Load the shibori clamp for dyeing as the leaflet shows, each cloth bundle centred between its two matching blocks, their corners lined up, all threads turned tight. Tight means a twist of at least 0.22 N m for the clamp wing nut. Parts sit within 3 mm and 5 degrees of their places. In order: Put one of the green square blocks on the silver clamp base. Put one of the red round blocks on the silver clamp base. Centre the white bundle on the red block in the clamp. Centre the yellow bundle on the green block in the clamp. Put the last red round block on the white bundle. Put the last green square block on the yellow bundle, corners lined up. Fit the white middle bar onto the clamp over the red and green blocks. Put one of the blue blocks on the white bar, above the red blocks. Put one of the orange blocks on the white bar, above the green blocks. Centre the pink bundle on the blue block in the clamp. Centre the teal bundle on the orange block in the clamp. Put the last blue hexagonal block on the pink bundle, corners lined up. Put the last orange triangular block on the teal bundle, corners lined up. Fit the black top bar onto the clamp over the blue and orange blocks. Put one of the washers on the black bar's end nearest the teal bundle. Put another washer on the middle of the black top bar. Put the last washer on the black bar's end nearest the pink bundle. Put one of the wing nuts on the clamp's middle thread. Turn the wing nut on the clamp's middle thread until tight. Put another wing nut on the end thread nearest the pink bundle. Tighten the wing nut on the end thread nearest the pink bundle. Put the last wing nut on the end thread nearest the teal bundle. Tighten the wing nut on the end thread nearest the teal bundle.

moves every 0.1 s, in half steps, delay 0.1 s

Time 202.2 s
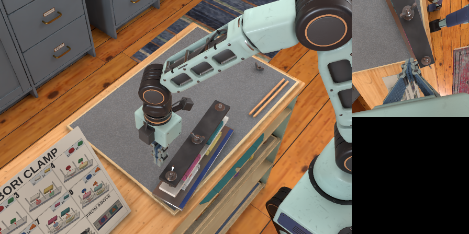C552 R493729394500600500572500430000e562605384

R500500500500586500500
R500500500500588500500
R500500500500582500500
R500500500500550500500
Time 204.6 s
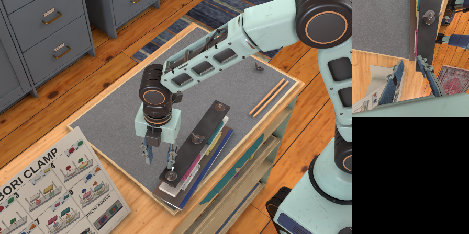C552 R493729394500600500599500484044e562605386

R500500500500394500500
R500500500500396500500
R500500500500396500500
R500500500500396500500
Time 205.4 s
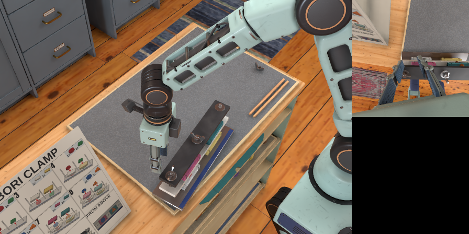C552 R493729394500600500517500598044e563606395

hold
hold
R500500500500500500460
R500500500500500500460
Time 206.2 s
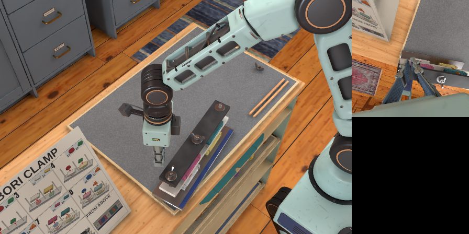C552 R493729394500600500508500600000e564606395

hold
hold
R500500500500524500500
R500500500500568500500
R500500500500598500500
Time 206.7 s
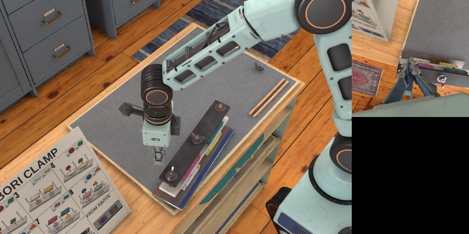C552 R493729394500600500515500599000e563606395

R500500500500610500500
R500500500500610500500
R500500500500610500500
R500500500500610500500
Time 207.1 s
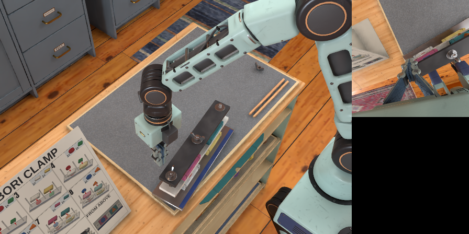C552 R493729394501600500580500560000e563605390

R500500500500610500500
R500500500500584500500
R500500500500542500500
hold
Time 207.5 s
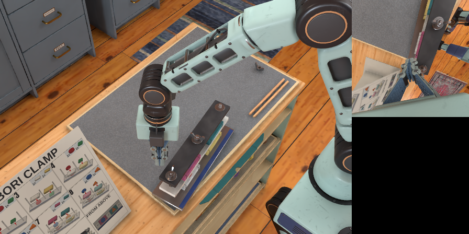C552 R493729394501600500599499489000e562605385

R500500500
hold
R500500500500522500500
R500500500500562500500
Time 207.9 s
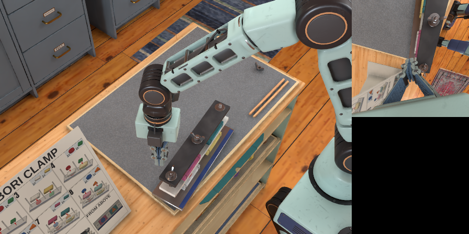C552 R493729394501600500599499484000e562605385

R500500500500590500500
R500500500500598500500
R500500500500600500500
R500500500500600500500e497500489
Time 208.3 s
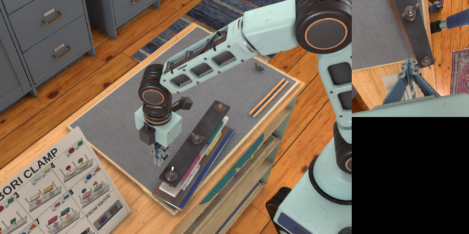C552 R493729394500600500573500432000e562605382

R500500500500602500500
R500500500500602500500
R501500498500580500500
R500500500500538500500
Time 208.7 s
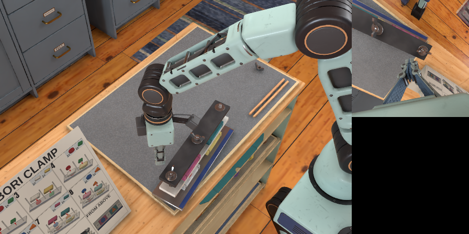C552 R493729394500600500507500400000e561605379

hold
hold
hold
R500500500500500500540
R500500500500500500540
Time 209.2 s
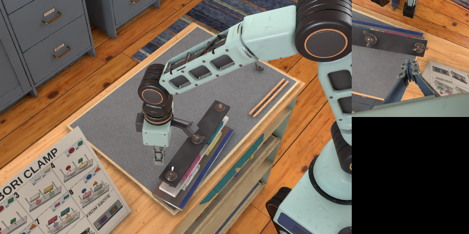C552 R493729394500600500490500400000e561605378

R500500500500500500540
R500500500500500500536
hold
hold
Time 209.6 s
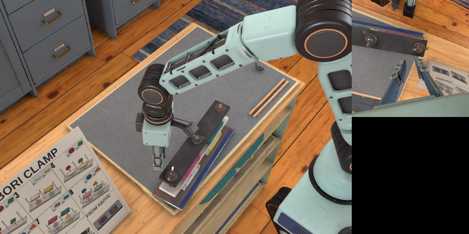C552 R493729394500600500490500401035e561605378

hold
hold
R500500500500476500500
R500500500500434500500
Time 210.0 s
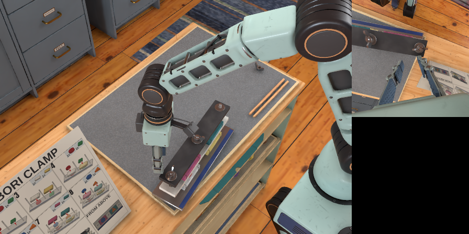C552 R493729394500600500492500400044e561605378

R500500500500406500500
R500500500500398500500
R500500500500396500500
R500500500500396500500
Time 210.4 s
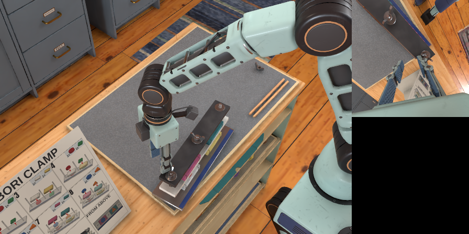C552 R493729394501600500558500418044e561605381

R500500500500398500500
R500500500500396500500
R500500500500396500500
R500500500500396500500
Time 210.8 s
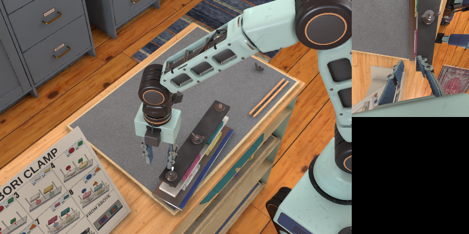C552 R493729394501600500598499483044e562605385

R500500500500396500500
R500500500500394500500
R500500500500394500500
R500500500500396500500
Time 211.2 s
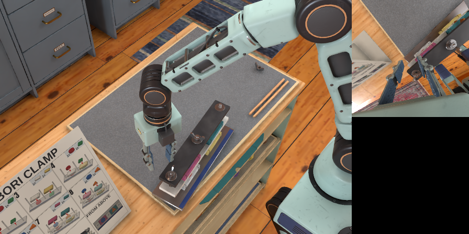C552 R493729394501600500582499557044e563605389

R500500500500396500500
R500500500500396500500
R500500500500420500500
R500500500500460500500
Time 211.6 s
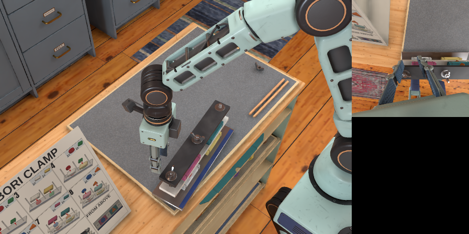C552 R493729394500600500520500598044e563606393

hold
hold
hold
R500500500500502500460
R500500500500500500460
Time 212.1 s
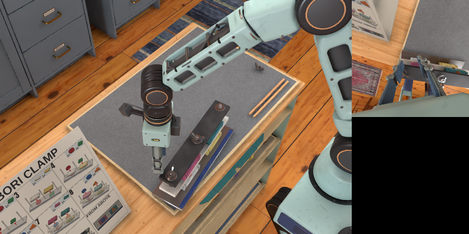C552 R493729394500600500510500600044e563606394

R500500500500500500460
R500500500500500500466
hold
hold
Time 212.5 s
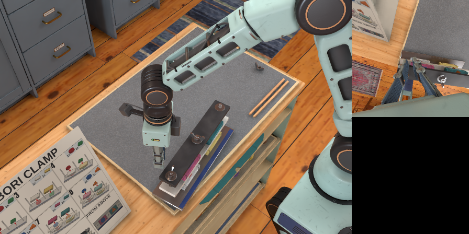C552 R493729394500600500510500600007e563606394

hold
hold
R500500500500526500500
R500500500500568500500
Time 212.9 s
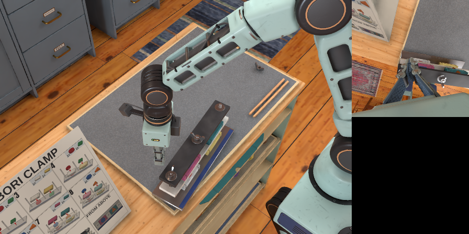C552 R493729394500600500512500599000e563606394

R500500500500598500500
R500500500500606500500
R500500500500610500500
R500500500500610500500
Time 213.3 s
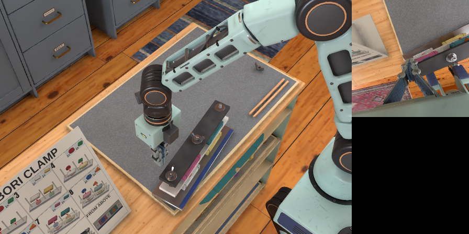C552 R493729394501600500575499567000e563605390

R500500500500608500500
R500500500500610500500
R500500500500586500500
R500500500500540500500
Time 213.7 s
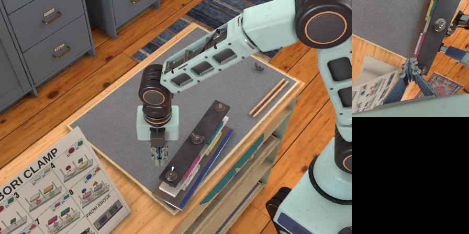C552 R493729394501600500600499493000e562605385

hold
hold
R500474500500500500534
R503444497500504500500
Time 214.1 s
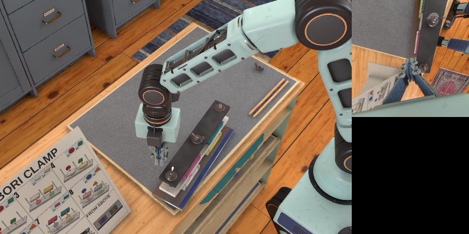C552 R493728394501600500598499483000e562605385

R513424483500520500500
R524424467500540500500
R533466459500554500500
R533516458501556498500
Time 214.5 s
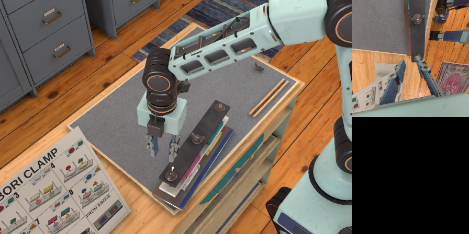C552 R496713389500600500593500463034e571600381

R521548471501536498500
R508554488500514500500
R502534499
hold
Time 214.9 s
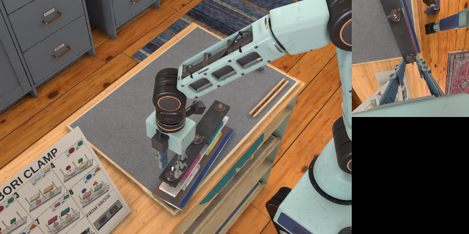C552 R500722384500600501582500443034e572600379

R500500500
hold
hold
hold
R500512500
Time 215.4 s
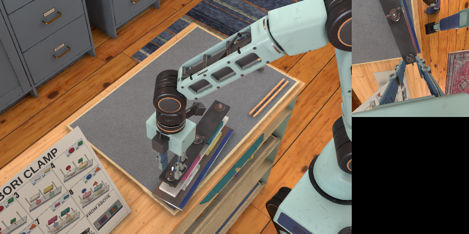C552 R500723384500600500582500443034e571600379

R500524500500498500500
R500528500
R500524500
hold
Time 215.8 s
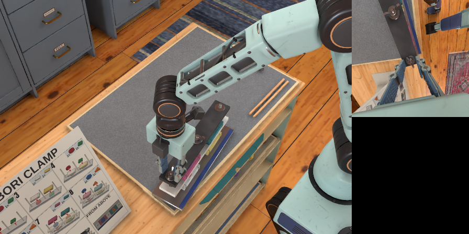C552 R500727384500600500583500444034e569601379

R500506500
R500500500
hold
R500500500500500500466
hold
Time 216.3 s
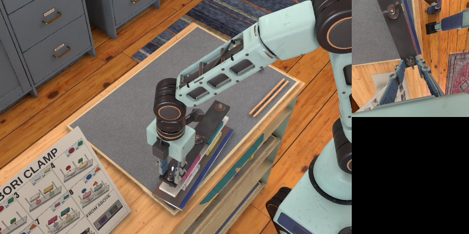C552 R500729384500600500583500444034e568602379

hold
hold
hold
hold
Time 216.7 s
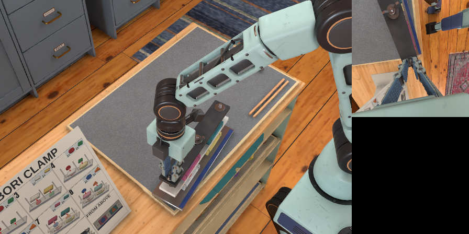C552 R500729384500600500583500444015e568602379

R499498502
R493498508500504500500
R489498516500508500500
R483498524500508500500
R481498530502508501500
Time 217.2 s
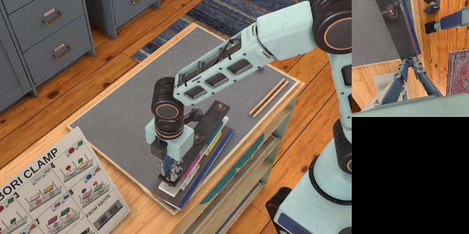C552 R499729385501600499581499441015e567602380

R483498530504510501500
R487500532504510501500
R486500533504510501500
R488500534504510499500
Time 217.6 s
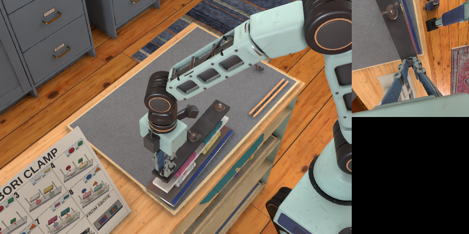C552 R496729389500600499576499436016e564603381

R489500532502508499500
R489500532504508499500
R495500526
hold
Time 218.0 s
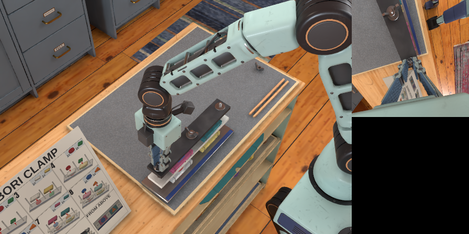C552 R493729392500600499573499431015e562605382

R501500517
R501500517502502499500
hold
hold
R502500509
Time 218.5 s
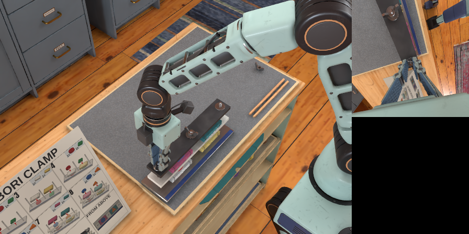C552 R493729392501600499572499431015e561605382

R499500502
hold
R499500502
hold
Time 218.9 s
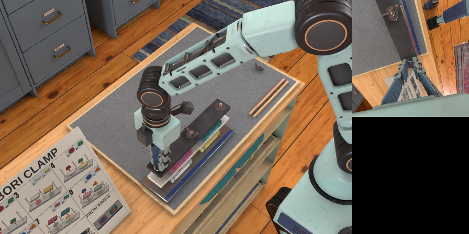C552 R493729392501600500572499430015e561605382

hold
R499500502502500501510
hold
hold
hold
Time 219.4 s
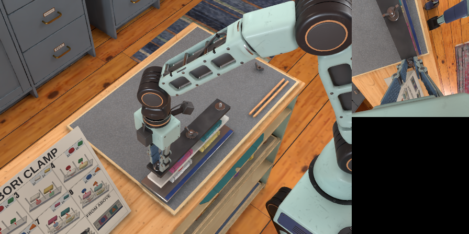C552 R493729393501600501572500430025e561605381

R499500498
R495500494
R496500493
hold
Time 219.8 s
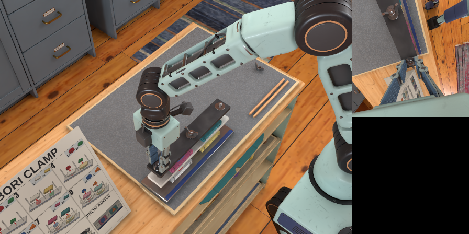C552 R492729392501600501572500430025e561605381

hold
hold
R500502500500500500474
hold
R500500500
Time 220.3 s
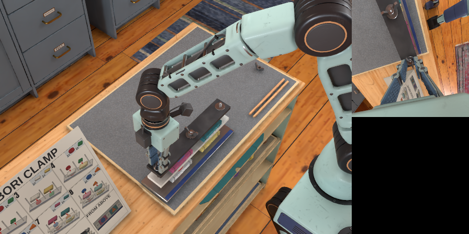C552 R492729391501600501572500430019e561605381

hold
hold
hold
R500498500498516499500
R500498500498546499500
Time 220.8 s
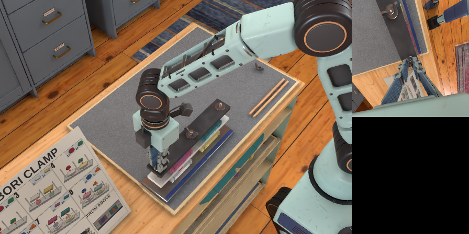C552 R492729391501600501572500430015e561605381

R500500500500566500500
R500500500502574501500
R500500500500560500500
R500500500500530500500
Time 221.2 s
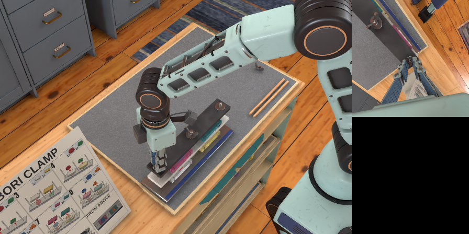C552 R492729392500600500537500407016e561605379

hold
hold
R500500500500504500515
hold
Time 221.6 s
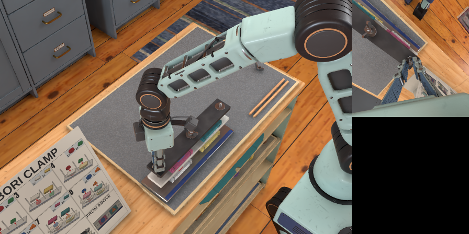C552 R492729392500600501526500403016e561605378

hold
hold
R500494500
R500470500
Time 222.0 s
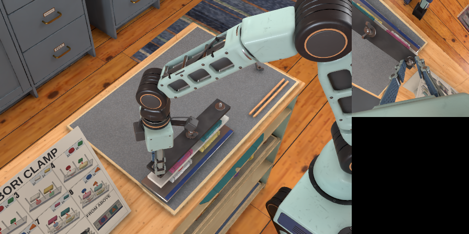C552 R492729392500600501524500403031e561605378

R503444503500498500500
R517426522500488500500
R531426542500478500500
R547450568499468498500
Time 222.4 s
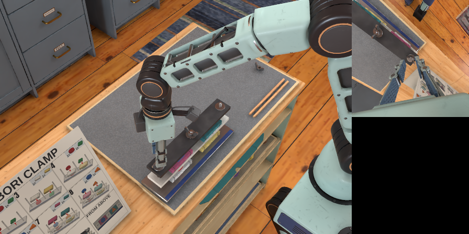C552 R493718393500600501527501404031e567602378

R560484582499460498500
R565508592501456498500
R567516592500456500500
R564518589500456500500
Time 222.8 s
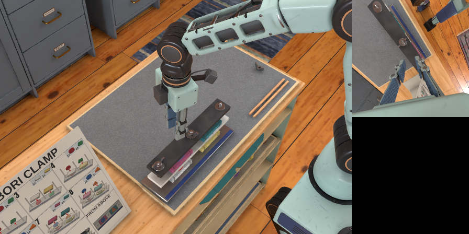C552 R505713410500600500553500415031e576599382

R564520589502456499500
R564520589502456499500
R566520590501456498500
R564520589500456500500
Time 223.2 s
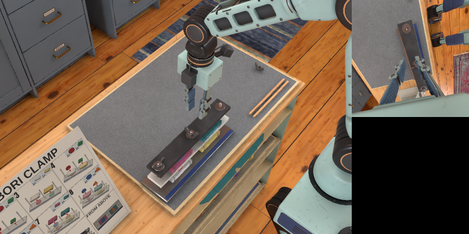C552 R519717429500600500578500437031e580598387

R566520590502456501500
R567518590502454499500
R565518592502454499500
R564520589502456501500
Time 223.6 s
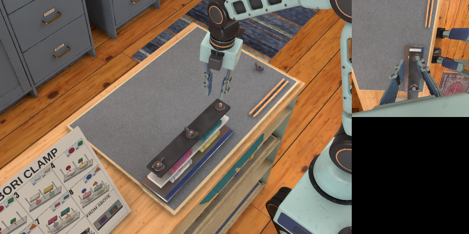C552 R534721449500600499594500466031e580599394

R566520590500456500500
R564518589501456498500
R564520589502456499500
R566520590502456501500
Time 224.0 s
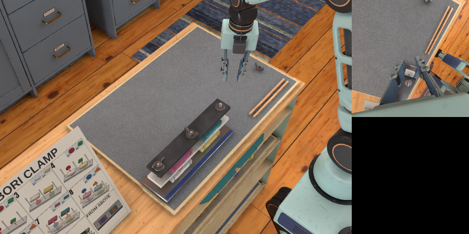C552 R548725468500600499600500498031e579603405

R566518590502456501500
R564518589502456499500
R564520589502456499500e524530567
R564528587502456501500e528536569
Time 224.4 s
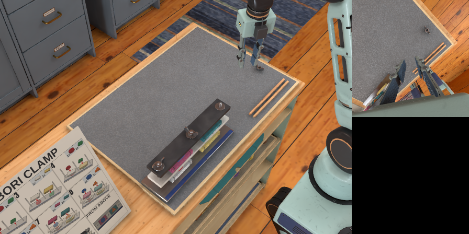C552 R562729488500600499595500531031e581608419

R563538585502458501500e526542570
R550558571502466501500
R535574552502474501500
R521576529502484499500
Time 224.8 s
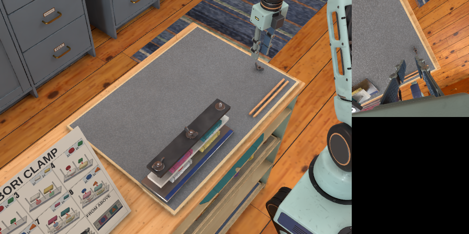C552 R575738505500600499582501557031e587618434

R507564510
R500536500
hold
R498500499
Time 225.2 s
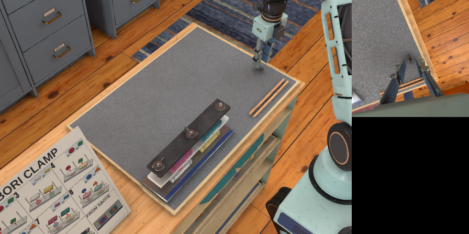C552 R578751509500600499578500563031e587625442

hold
hold
hold
R500514500
